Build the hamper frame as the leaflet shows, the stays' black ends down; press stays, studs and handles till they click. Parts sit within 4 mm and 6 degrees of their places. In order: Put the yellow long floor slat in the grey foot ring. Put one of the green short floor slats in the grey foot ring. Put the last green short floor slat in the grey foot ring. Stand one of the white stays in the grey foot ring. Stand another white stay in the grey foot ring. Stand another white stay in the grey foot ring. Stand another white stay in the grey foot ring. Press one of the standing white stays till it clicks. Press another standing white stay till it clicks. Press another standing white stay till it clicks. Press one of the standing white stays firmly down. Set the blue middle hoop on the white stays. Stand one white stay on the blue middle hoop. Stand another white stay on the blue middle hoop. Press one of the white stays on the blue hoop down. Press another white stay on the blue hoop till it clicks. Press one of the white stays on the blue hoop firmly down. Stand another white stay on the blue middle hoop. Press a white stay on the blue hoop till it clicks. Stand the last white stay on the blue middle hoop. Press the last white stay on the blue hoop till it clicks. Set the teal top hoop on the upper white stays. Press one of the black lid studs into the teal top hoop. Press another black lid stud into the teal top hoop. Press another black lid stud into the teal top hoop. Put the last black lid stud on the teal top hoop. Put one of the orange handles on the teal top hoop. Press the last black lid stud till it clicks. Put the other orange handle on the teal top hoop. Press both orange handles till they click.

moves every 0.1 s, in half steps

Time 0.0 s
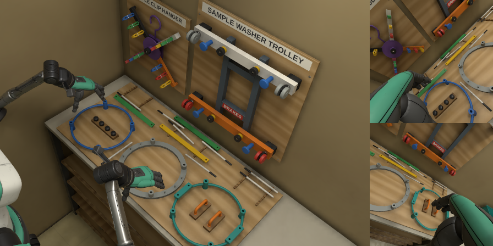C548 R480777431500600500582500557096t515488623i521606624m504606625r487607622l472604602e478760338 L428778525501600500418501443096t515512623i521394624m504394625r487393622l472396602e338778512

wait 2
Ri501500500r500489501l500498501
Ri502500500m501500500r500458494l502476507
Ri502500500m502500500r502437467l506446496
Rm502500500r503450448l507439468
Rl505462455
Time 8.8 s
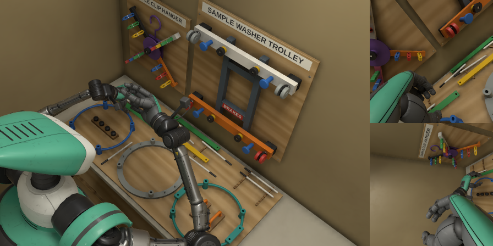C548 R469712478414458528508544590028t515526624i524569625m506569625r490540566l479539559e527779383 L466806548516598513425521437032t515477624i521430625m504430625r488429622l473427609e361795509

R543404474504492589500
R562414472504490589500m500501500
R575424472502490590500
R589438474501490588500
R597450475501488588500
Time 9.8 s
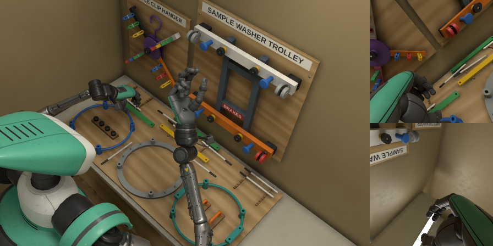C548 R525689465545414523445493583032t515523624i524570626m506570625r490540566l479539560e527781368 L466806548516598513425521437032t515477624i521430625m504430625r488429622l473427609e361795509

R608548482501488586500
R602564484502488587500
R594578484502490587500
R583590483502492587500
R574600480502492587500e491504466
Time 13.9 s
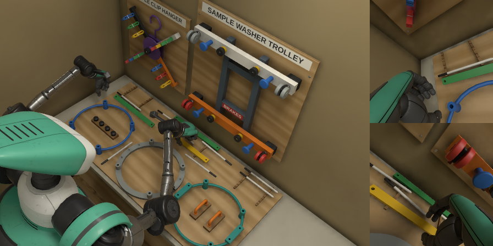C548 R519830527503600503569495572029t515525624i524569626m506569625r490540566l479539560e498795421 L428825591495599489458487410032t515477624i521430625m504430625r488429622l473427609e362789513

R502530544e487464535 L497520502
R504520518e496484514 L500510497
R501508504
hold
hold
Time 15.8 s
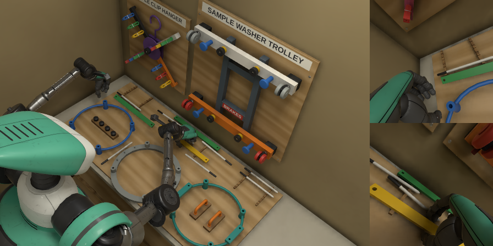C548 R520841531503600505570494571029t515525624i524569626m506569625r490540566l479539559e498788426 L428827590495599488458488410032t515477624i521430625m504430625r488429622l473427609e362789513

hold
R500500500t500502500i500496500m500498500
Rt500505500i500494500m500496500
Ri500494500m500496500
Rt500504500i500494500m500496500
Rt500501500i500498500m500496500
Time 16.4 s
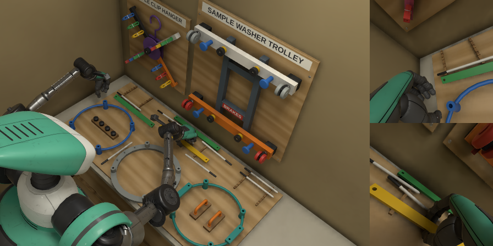C548 R520841531503600505570494571020t515528624i524563626m506565625r490540566l479539560e498788426 L428827590495599488458487410032t515477624i521430625m504430625r488429622l473427609e362789513

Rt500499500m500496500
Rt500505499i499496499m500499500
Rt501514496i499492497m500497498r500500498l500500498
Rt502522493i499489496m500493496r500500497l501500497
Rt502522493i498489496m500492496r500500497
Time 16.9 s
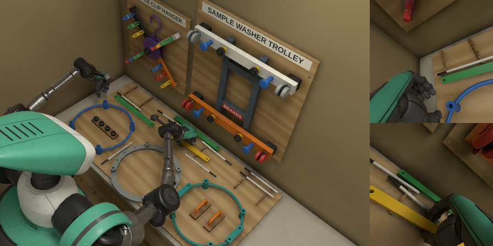C548 R520841531503600505570494571017t515530624i524561625m506563625r490540564l479539558e498788426 L428827590495599488458487410032t515477624i521430625m504430625r488429622l473427609e362789513

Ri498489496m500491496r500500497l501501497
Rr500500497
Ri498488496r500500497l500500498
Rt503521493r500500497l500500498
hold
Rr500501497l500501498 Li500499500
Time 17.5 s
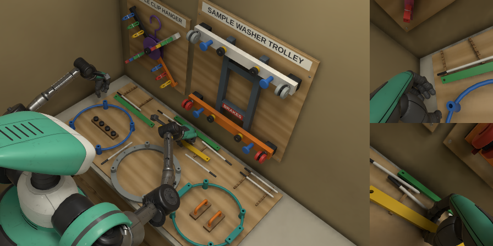C548 R520841531503600505570494571017t515530624i524561625m507562624r490540559l479540553e498788426 L428827590495599488458487410032t515477624i521430625m504430625r488429622l473427609e362789513

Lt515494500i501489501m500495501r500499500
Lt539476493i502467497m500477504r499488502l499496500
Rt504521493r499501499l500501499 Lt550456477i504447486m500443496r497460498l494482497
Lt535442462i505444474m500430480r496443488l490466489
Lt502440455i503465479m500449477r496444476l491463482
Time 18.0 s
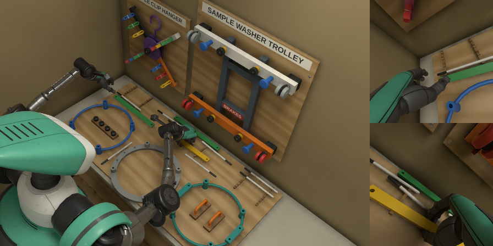C548 R520841531503600505570494571017t515530624i524561625m507562624r490542557l478541551e498788426 L428827590495599488458487410044t571425596i526369608m504363617r484379617l465400603e362789513

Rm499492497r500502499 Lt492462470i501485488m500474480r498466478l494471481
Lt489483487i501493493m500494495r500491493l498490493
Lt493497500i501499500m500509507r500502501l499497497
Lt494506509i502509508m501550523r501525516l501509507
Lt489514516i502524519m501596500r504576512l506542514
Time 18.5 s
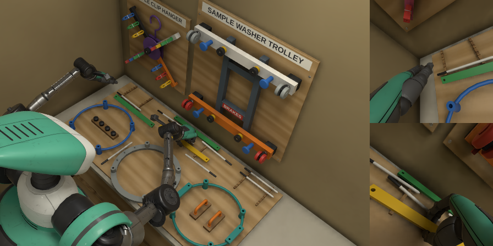C548 R520841531503600505570494571017t515530624i523561625m506562624r490543556l478542551e498788426 L428827590495599488458488410012t556401581i528366606m504384625r483376614l462388595e362789513

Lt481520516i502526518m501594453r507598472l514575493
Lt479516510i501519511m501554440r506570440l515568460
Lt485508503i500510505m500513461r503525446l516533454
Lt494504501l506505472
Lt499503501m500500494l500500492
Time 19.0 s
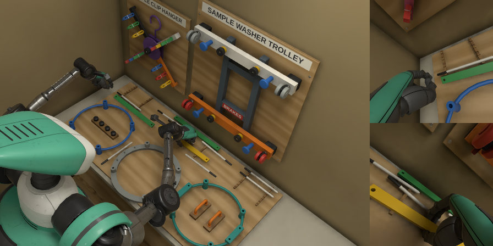C548 R520841531503600505570494571017t515530624i523561625m506562624r490543556l478542551e498788426 L428827590495599488458488410000t533419594i529390621m505461568r490463560l479463558e362789513

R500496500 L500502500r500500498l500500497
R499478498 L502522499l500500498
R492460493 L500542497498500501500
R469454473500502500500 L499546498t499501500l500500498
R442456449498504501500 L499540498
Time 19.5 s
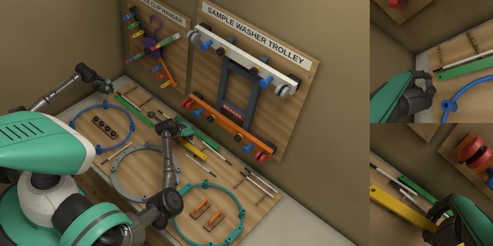C548 R515833527503600505571494570017t515530624i523561625m506562624r490543556l478542551e501789423 L428835590495599488458486410000t533422594i529390622m505460564r490463558l478463555e363791512

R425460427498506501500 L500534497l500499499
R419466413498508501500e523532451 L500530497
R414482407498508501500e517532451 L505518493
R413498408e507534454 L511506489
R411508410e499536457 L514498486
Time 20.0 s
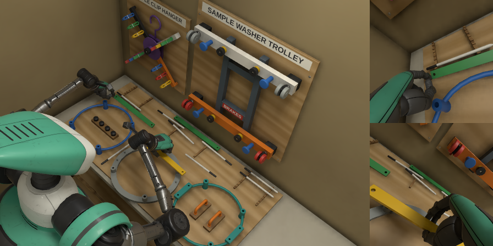C548 R493827504503600505574494567017t516530624i523561625m506562624r490543556l478542551e506798409 L430841589495599488458487410000t532422594i529390622m505460564r490463558l478462555e363793511

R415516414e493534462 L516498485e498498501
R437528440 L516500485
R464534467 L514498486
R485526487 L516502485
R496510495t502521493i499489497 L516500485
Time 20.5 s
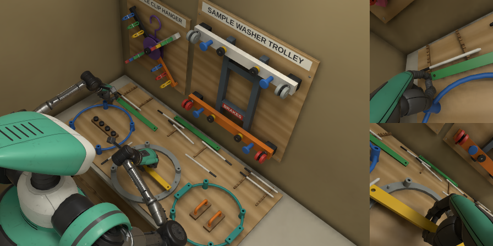C548 R481833493503600505574495567017t516530624i524561625m506562624r490543556l478542551e504805401 L434841584495599488458487410000t532422594i529390622m505460564r490463558l478462555e363794510

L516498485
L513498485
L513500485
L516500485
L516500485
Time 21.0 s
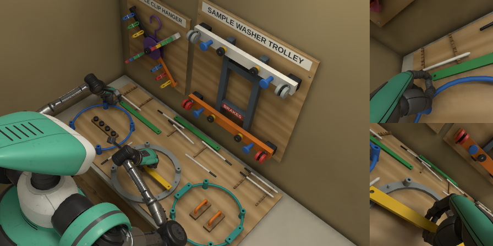C548 R481833493503600504574495567017t515530624i524561626m506562625r490543556l478542551e504805401 L438841580495599488458487410000t532422594i529390622m505460564r490463558l478462555e364795510

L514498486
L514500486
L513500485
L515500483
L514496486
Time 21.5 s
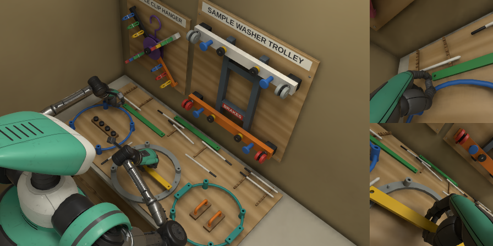C548 R481833493503600504574495567017t515530624i524561626m506562625r490543556l478542551e504805401 L442841576495599488458487410000t532422594i529390622m505460564r490463558l478462555e365796509

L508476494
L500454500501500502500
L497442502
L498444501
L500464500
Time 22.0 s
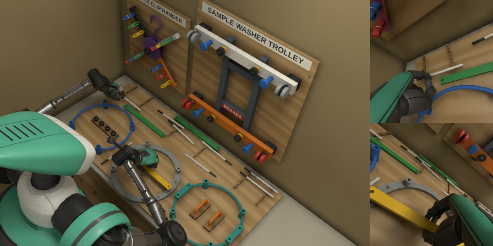C548 R481833493503600504574495567017t515530624i524561626m506562625r490543556l478542551e504805401 L442828576495599489458487410000t532422594i529390622m505460564r490463558l478462555e366794511

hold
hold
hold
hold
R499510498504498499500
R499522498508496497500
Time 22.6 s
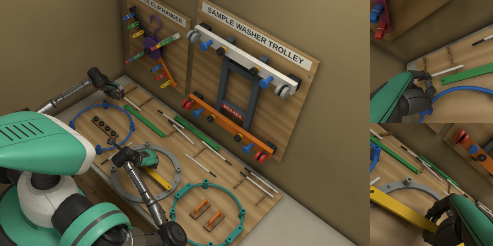C548 R481835493503600506574493567017t515530624i524561626m506562625r490543556l478542551e504805401 L442828576494599488458487410000t532422594i529390622m505460564r490463558l478462555e366793512

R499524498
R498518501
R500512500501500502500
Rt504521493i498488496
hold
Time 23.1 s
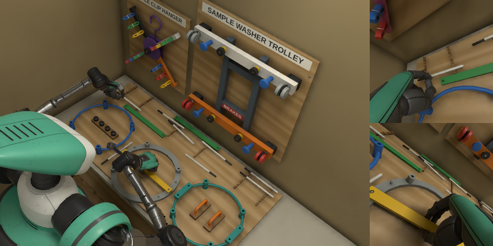C548 R481838493503600508573492568017t516530624i525561626m506562625r490543556l478542551e504807398 L442828576494599488458487410000t532422594i529390622m505460564r490463558l478462555e366793512

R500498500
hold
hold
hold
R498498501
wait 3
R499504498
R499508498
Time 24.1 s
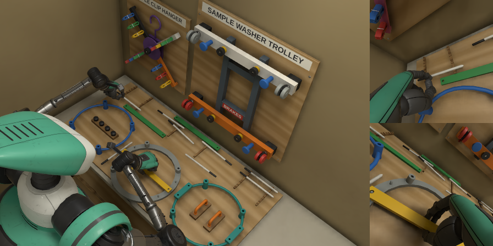C548 R481838493503600508573492568017t516530624i525561626m506562625r490543556l478542551e504807398 L442828576494599488458487410000t532422594i529390622m505460564r490463558l478462555e366793512

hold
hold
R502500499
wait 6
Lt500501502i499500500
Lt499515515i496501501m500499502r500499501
